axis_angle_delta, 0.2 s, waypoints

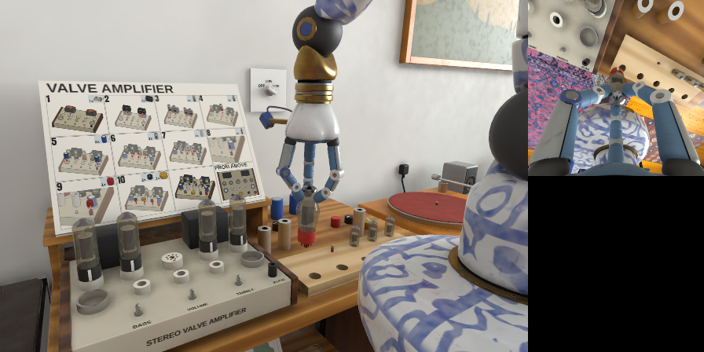R 347 123 985, 1 0 -100, -10 -100 0, 20, tips 0 -16 146, 16 10 146, -16 9 146. Base. Camera -84 456 1151, 84 -48 -25, -49 -87 1

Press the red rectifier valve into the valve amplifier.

position: 0.0 2.8 2.3; rotation: -0.01 0.02 1.00 22.1; gripper: 0.5; thumb: 0.0 2.4 -1.4; index: -2.9 -1.7 -2.1; middle: 3.0 -1.8 -2.2
base: 0.0 0.0 0.0
